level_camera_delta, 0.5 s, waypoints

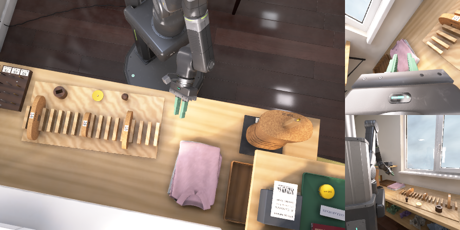R 34 1198 270, -15 57 -81, -61 59 53, 26. Base. Camera 1478, 1 98 21, 100 -1 0

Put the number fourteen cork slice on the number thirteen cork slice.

R303532476535490507500 B500500500
